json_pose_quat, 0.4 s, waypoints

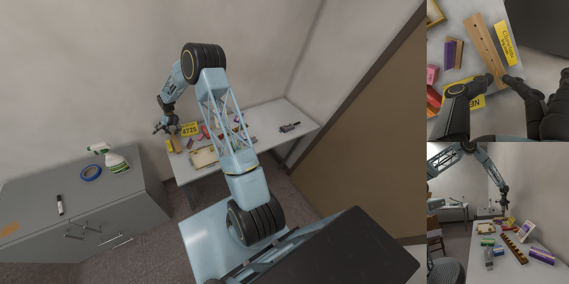R 805 100 95, 3 7 -100, 47 88 8, 17, tips 0 -21 175, 30 124 157, 0 19 178, -30 124 157. Camera 9 169 888, 57 -29 -77, -45 -89 0
{"arm": {"position": [0.805, 0.100, 0.095], "rotation": [0.007, 0.245, 0.969, 0.039], "gripper": 0.017, "thumb": [0.000, -0.021, 0.175], "index": [0.030, 0.124, 0.157], "middle": [0.000, 0.019, 0.178], "ring": [-0.030, 0.124, 0.157]}}

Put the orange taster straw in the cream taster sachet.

{"arm": {"position": [0.806, 0.100, 0.076], "rotation": [0.009, 0.251, 0.967, 0.038], "gripper": 0.008, "thumb": [0.000, -0.017, 0.175], "middle": [0.000, 0.014, 0.178]}}
